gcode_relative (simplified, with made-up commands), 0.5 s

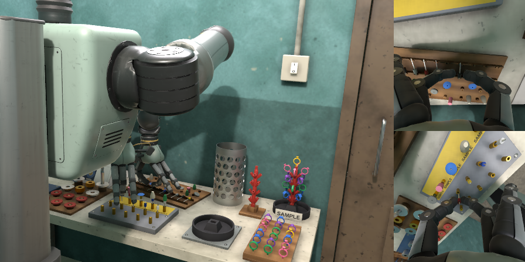R 350 41 79, 0 -3 -100, -76 -64 2, 3, tips 0 -11 145, 23 89 140, 0 9 146, -23 77 145. L 529 46 30, -1 -5 -100, 18 98 -5, 13, tips 0 16 128, 23 -102 129, 0 -14 130, -23 -101 130. Base. Camera -531 -540 500, 91 36 -22, 38 -92 5

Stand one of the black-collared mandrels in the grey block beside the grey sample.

T1 G91 G1 X0.8 Y0.8 Z-11.5 A0.0 B0.0 C0.0 S0.0
T2 G91 G1 X0.0 Y0.0 Z0.0 A0.0 B0.0 C0.0 S13.2
